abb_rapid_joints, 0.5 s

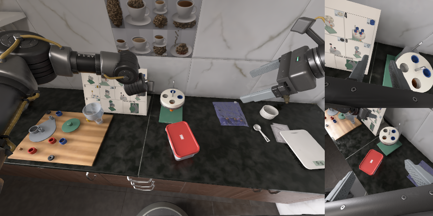R joints 112 67 -68 138 -74 19 -64, 427 -261 466, 41 49 -77, 83 -55 9, 110. L joints 98 14 -109 97 -60 -41 -17, 671 76 260, 74 -7 -67, -10 -100 0, 46. Torso joints 865. Base. Camera 129 -2 708, 66 -1 -75, -1 -100 0
T_ROB_R: MoveAbsJ [111.6,67.1,-67.6,137.9,-73.9,19.2,-64.2], vmax, fine, tool0;
T_ROB_R: g_MoveTo 110.0;
T_ROB_L: MoveAbsJ [98.0,13.8,-108.8,97.0,-59.8,-40.9,-17.1], vmax, fine, tool0;
T_ROB_L: g_MoveTo 45.9;
Set_torso [864.9];
Set_base [0.0,0.0,0.0];

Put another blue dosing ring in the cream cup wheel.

T_ROB_R: MoveAbsJ [111.7,67.1,-67.6,137.9,-73.9,19.3,-64.2], vmax, fine, tool0;
T_ROB_L: MoveAbsJ [99.3,26.0,-112.7,113.3,-71.5,-47.1,2.4], vmax, fine, tool0;
